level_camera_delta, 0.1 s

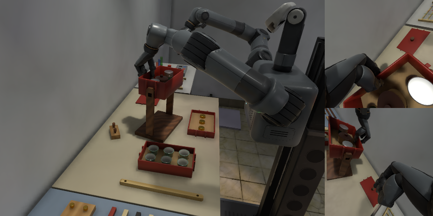R 102 321 1299, 0 100 1, -97 0 -25, 0, tips 23 44 81, 23 47 124, 6 44 75, -13 40 67. L -47 390 1050, 27 95 -13, 85 -30 -44, 0, tips 16 -35 123, 24 -52 124, 6 -52 122, -14 -43 56. Base. Camera 636, 2 46 89, 100 -4 0

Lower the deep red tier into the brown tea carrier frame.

R500500500t500501500i500499500m500500501r500500500 L501507499499500499499t503476491i499516492m500510495r500500500 B500500500
